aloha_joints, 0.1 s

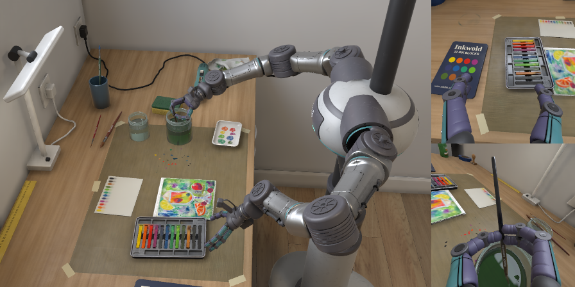R joints 59 46 106 62 -28 -24 -17, 516 -202 869, 72 61 -34, 69 -63 35, 0, tips 0 -7 84, 8 4 85, -8 4 85. L joints 108 67 42 130 21 55 1, 362 245 872, 72 4 -69, -1 -100 -7, 82, tips 0 47 96, 8 -46 97, -8 -47 97. Torso joints 303. Camera 302 1036 1831, 5 -76 -65, -100 -7 0
[1.893, 1.173, 0.737, 2.267, 0.362, 0.960, 0.022, 0.99, 0.000, 0.047, 0.096, 0.008, -0.046, 0.097, -0.008, -0.047, 0.097, 1.029, 0.796, 1.848, 1.080, -0.496, -0.413, -0.291, 0.00, 0.000, -0.007, 0.084, 0.008, 0.004, 0.085, -0.008, 0.004, 0.085, 0.303]

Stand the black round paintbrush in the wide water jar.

[1.893, 1.173, 0.737, 2.267, 0.363, 0.960, 0.021, 0.99, 0.000, 0.047, 0.096, 0.008, -0.046, 0.097, -0.008, -0.047, 0.097, 1.029, 0.796, 1.848, 1.080, -0.496, -0.413, -0.291, 0.02, 0.000, -0.008, 0.083, 0.008, 0.005, 0.084, -0.008, 0.005, 0.084, 0.303]
